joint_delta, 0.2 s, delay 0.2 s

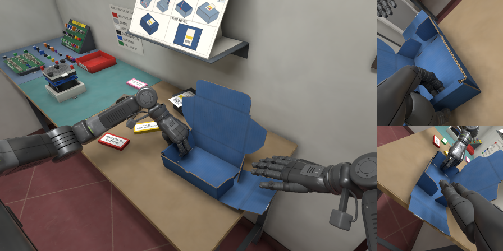R joints 79 57 -69 77 118 -74 -72, 529 -287 121, 11 9 -99, 8 99 10, 30, tips 56 104 75, 27 143 97, 4 154 102, -17 144 98, -40 123 86. L joints 54 23 -37 79 72 -84 -58, 547 100 36, 13 0 -99, -1 100 0, 23, tips 15 -31 123, 23 -69 125, 6 -69 125, -11 -42 59, -22 -40 55. Torso joints 251. Base. Camera 121 -313 643, 59 49 -64, 62 -79 -3

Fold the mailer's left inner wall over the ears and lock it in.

R506501498500492493504501t500501500i500499501m500500500r500500500l500499501 L493498497490499504494481t501488497i499506499m500507498r500500500l501500499 B500500500
